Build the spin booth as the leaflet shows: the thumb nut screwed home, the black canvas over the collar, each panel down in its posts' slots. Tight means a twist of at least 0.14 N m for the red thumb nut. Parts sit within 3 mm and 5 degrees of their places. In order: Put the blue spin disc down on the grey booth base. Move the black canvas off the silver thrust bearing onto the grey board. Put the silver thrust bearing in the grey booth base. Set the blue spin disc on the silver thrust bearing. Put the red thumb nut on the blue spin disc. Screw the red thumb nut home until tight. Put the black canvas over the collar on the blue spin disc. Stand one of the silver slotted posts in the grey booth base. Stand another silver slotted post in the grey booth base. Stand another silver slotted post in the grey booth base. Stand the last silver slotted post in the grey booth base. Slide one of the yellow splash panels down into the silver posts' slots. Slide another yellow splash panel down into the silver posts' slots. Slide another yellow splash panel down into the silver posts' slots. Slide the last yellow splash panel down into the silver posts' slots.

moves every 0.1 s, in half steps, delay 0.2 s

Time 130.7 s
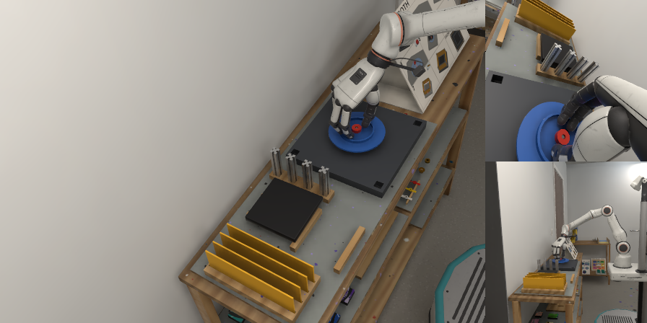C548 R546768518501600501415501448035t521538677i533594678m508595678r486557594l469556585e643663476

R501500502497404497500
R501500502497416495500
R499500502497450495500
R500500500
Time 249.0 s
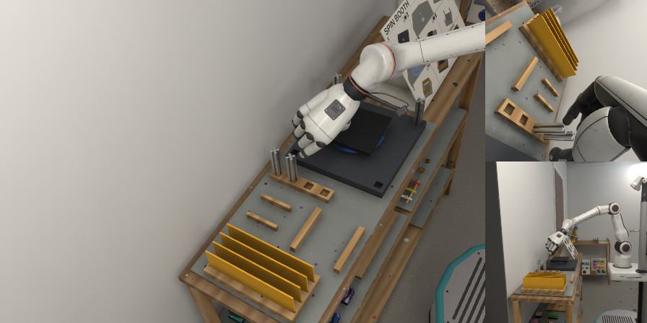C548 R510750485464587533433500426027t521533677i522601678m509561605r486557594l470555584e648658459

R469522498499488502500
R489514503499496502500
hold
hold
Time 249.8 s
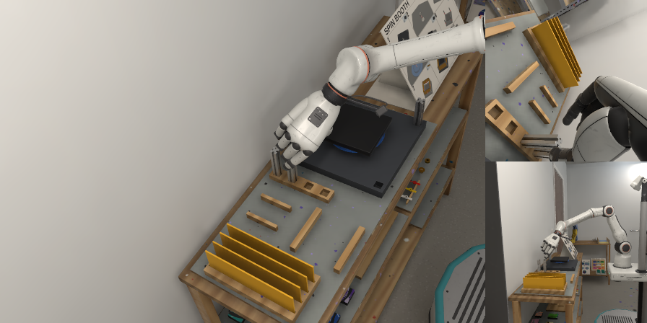C548 R501753483459587527444500417027t521533677i522601678m509561605r486557594l470555584e636663463

R486532513t500504500i500495500
R487526511t500504500i500495500
R494514507i500495500
Rt500503499i500496499
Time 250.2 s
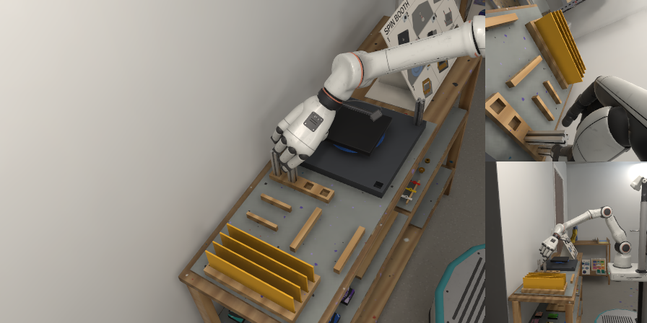C548 R498760485459587527444500417019t522538677i522596678m509562605r486557594l470555584e632665465

Rt501512497i501488497m500500497r500501497l500501497
Rt500502499i500497499m500500501r500500499l500501500
Rt500507498i500493498m500500498r500501497l500501498
Rt500504499i500495499m500500495r500500496l501501496
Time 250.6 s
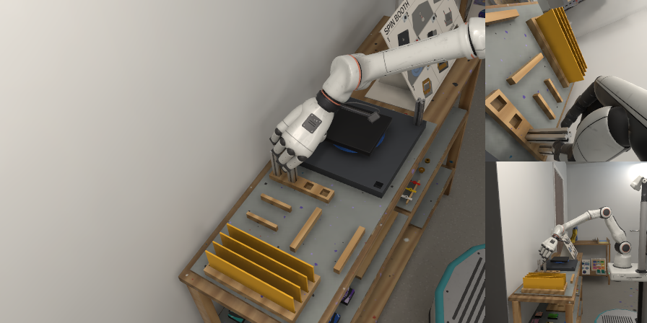C548 R497761485459587527444500417006t522546675i523587676m509562603r486557592l470556583e630666466

Rt500506499i501493499m500500495l501501496
R504496499t500505499i501495499m500500495r500500496l501501497
Rt500505499m500500496r500501496l500501497
Rt500503500i500499500m500500496r500501496l500501497
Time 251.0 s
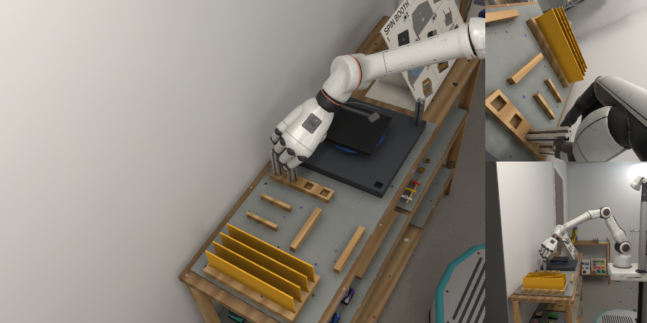C548 R497761485459587527444500417004t522547675i523585676m509562599r486557588l470557579e630666466

Rt500501500i499501500m500500496r499501496l500501497
Rt500499501i499502501m500501497r499501497l500500498
Rt500503499i500497499m500501499r499501499l500499500
Rt501510497i502490497
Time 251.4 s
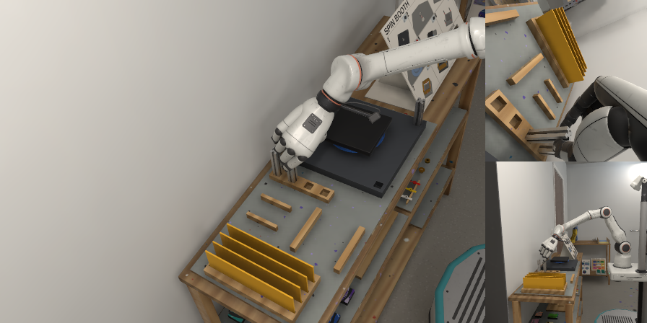C548 R497761485459587527444500417005t522547675i522586677m509562594r486558583l469559576e631666466

Rt501513496i502487496m500501498r500502499l501500499
Rm500501497r500502498l501501498
R502484501t501512497m500501497r500501497l501501497
R504464501i502488497r500501498l500501498
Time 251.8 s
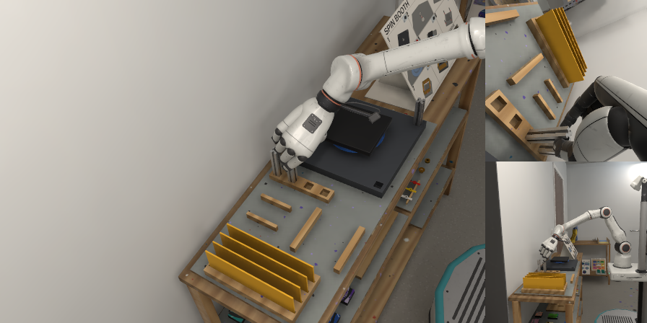C548 R497761485459587527444500417004t522548675i523584677m509563592r486560582l469558575e631666466

R524454496t501513497m500500499r500501498
R557462488501500496500i502487496m500500499
R581470482502500494500t501514496i502486495
R597478478500500494500
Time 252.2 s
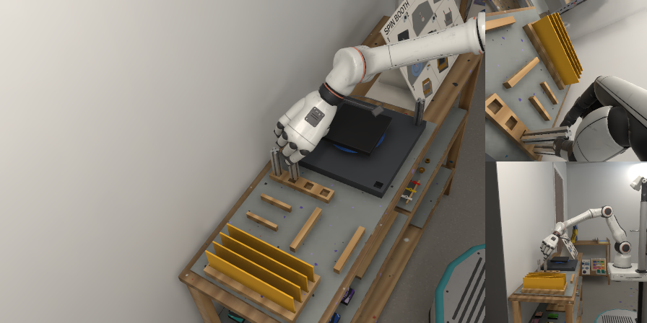C548 R500754484459587527444500417004t522549675i523584677m509564590r486561580l469559573e634664465

R601484477500502492500
R601486477500502492500
R601486477501502490500
R603486477501502490500
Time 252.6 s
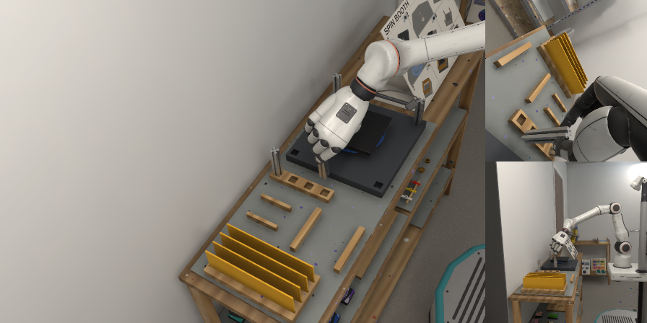C548 R521750479462588528443502418004t522549676i523584677m509564589r486561580l469559572e650658459

R599486478501500490500
R597488478501500490500
R577498483
R548512490498502493500
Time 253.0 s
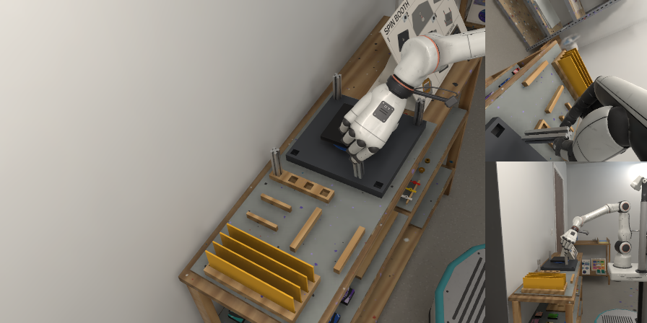C548 R543747474467590529443505418004t522549676i523584677m509564589r486561580l469559572e670655452

R524516496
R509508498
hold
R502500501
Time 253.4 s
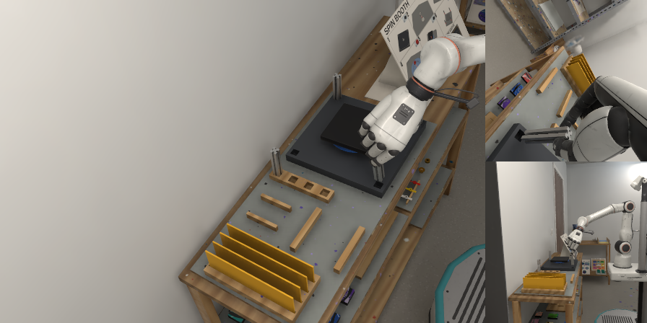C548 R552749472469591529442506419004t522549676i523584677m509564589r486561580l469559572e679655449

R502500501501500498500
hold
R502502501
R502516499
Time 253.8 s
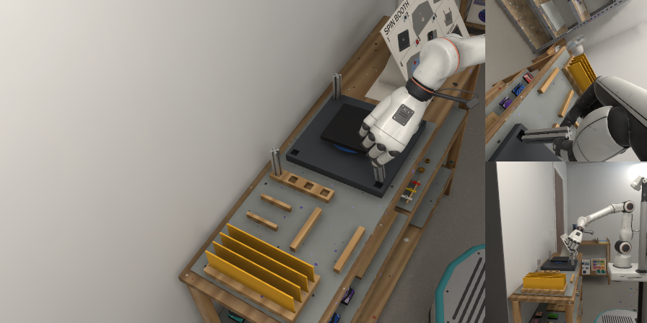C548 R552749472470591529442507419004t522549676i523584677m509564589r486561580l469559572e679655449

R503528497
R501522498
R498510501
R496504501
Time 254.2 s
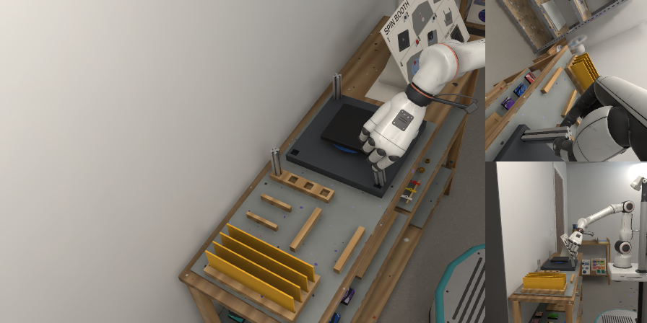C548 R552753471471591529442508419004t522549676i523584677m509564589r486561580l469559572e678655449

R496506501
R498506501
R501504502499500504500
R509504504497498510500
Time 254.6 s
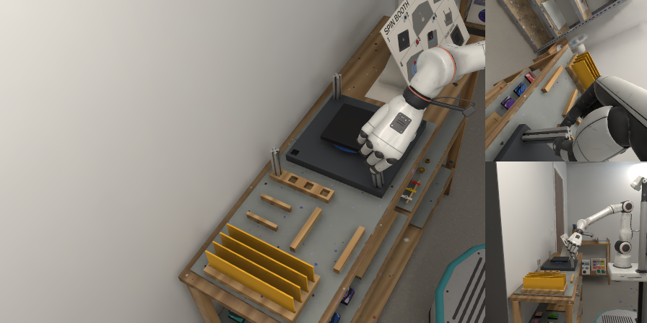C548 R551755471471591529442507419004t522549676i523584677m509564589r486561580l469559572e676655450

R517504506494498515500
R521506507492500516500
R520504509494500515500
hold
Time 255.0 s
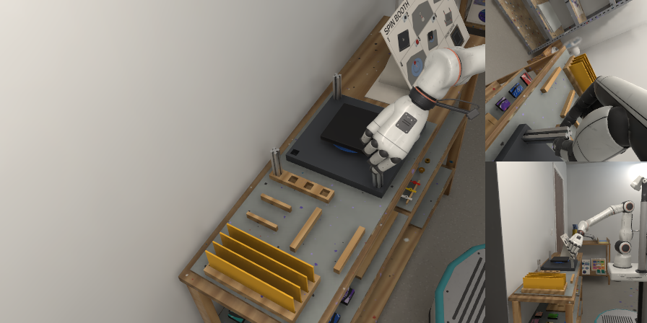C548 R553756472463589526443500418004t522549676i523584677m509564589r486561580l469559572e678655449

R503500503499500502500
hold
R502500501
hold
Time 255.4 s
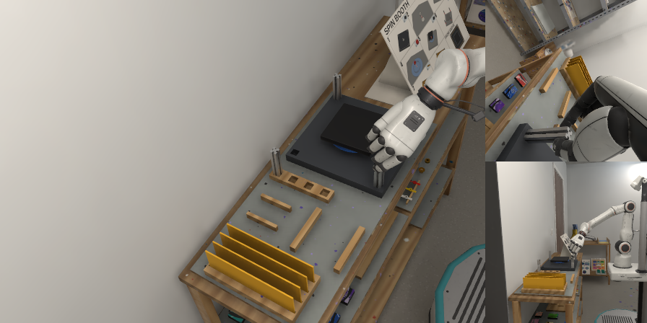C548 R554756473458588524443495418004t522549676i523584677m509564589r486561580l469559572e681655447

hold
R502500501
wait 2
R500500500
R502506501
R502512501
R502516501
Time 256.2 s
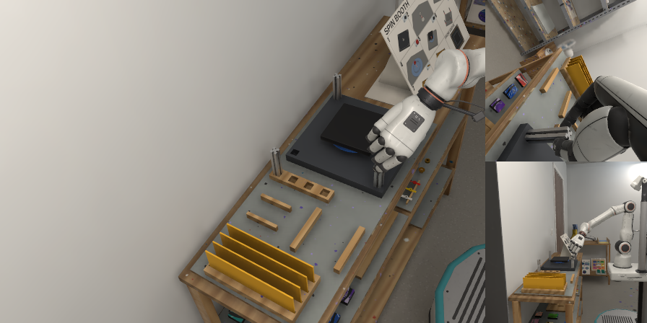C548 R554757473459588524443496418004t522549676i523584677m509564589r486561580l469559572e681655447

R502514501t502515496
R502508501
hold
hold
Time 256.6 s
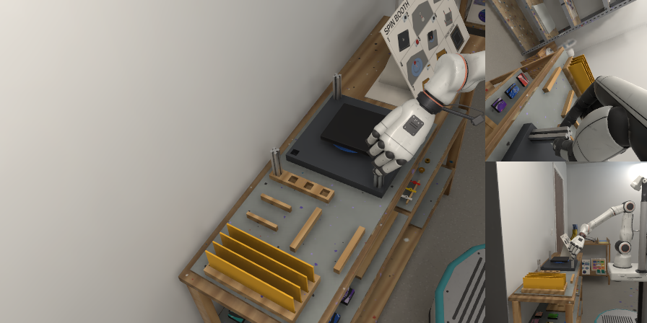C548 R554760473459588524443496418004t522549676i523584677m509564589r486561580l469559572e679655448

Rt502511497i501489497
Rt500504499i500496499
Rt500499500i500501500
hold
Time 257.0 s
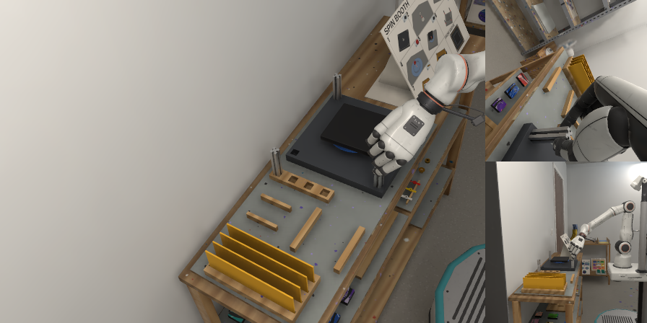C548 R554760473458588524443496418004t522549676i523584677m509564589r486561580l469559572e679655448

Rt500498500i500502500
Rt501498500i500502500
R501498502t501493500i500506500m500499502r500499502l500499502
Rt500487500i499512500m500501505r500500505l500500504
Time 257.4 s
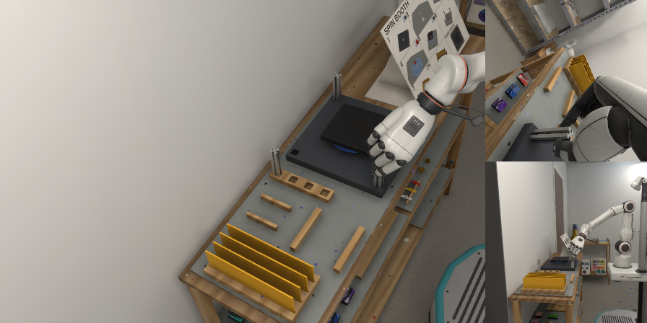C548 R554760473459588524443496418007t521546676i523587677m509564589r486561580l469559572e679655448

Ri499511501m500499506r500498505l500498504
Rm499499511r500495506l501497508
Rm499498510r500497506l501498506
Rt500499501m500498506r500498505l500501504
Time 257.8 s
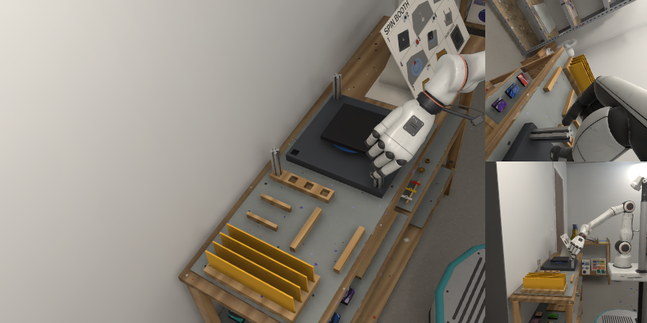C548 R554760473459588524443496418025t522534676i522598678m509563595r486559585l468558577e679655448

Rm500500503l501500503
Ri499500500m500501502r500500503
R502496501m500501502
R502478501r500501502
R498460499m500500501r500501502l500500501
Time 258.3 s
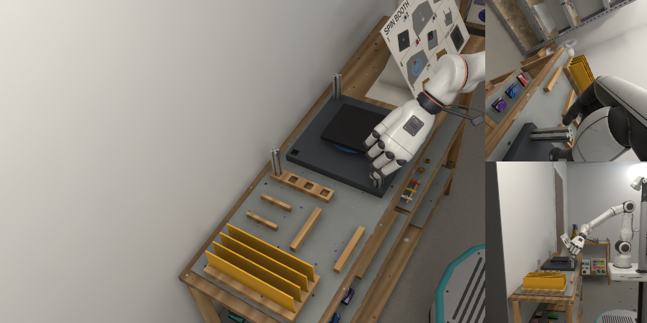C548 R554760473459588524443496418026t521533677i522600678m509561604r486556591l469556584e679655448

R484450504
R465454509
R434472516502500501500
R409492524
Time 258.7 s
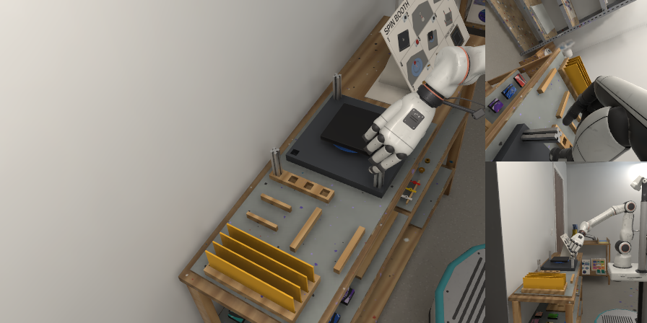C548 R553753473458588524443496418027t521533677i521600678m509562605r486557594l469556585e681655447

R398502525503498503500
R400502526
R398500525505500505500
R396498525505500505500
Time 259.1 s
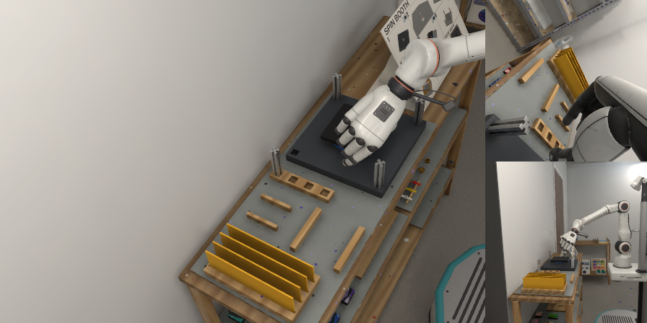C548 R535750478459588525443497418027t521533677i521600678m509562605r486557594l469556585e666655454

R398498525505498505500
R400500526
R403500522503498505500
R412500522
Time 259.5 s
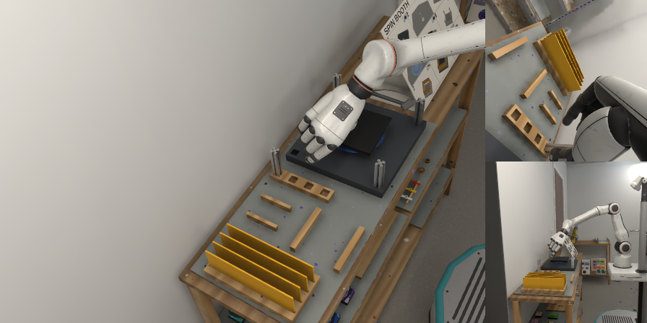C548 R512750484458586528444499417027t521533677i521600678m509562605r486557594l469556585e646659461

R435510520503500505500
R461518515
R484512506
R497502503
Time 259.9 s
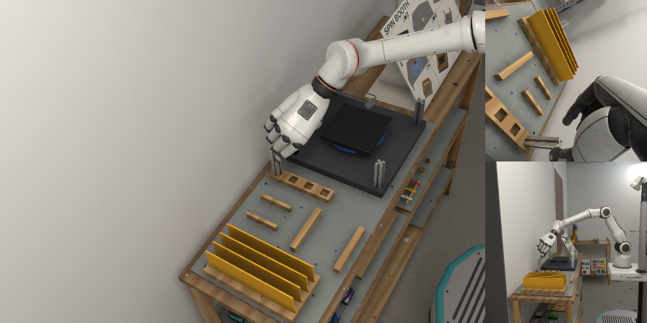C548 R493752489458586529444501417027t521533677i521600678m509562605r486557594l469556585e630667466

R503498503501500504500
hold
R502496501
R500498500t500504500i500496500
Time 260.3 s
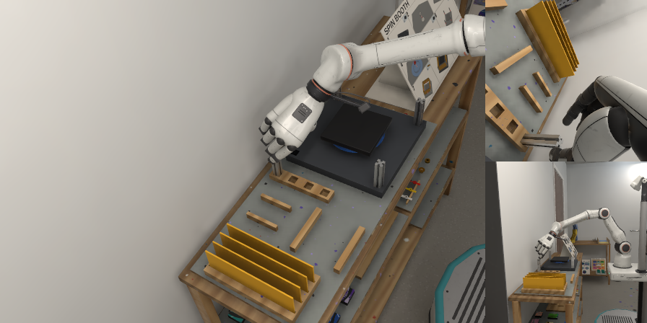C548 R491754490456585529444500417027t521533677i521600678m509562605r486557594l469556585e628668467

R495510505t500506500i500494500
R489524512501500502500t500506500i500494500
R486530515t500505500i500494500
R487528511t500507498i501492498m500500499r500500499l501500499
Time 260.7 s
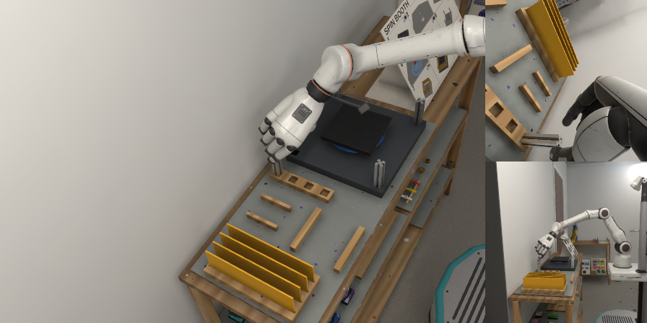C548 R490755490456585529444500417022t522536677i521597678m509562605r486557594l469556585e627668467

R492514506t500502500i500498500m500500501r499500500l501500500
hold
hold
hold
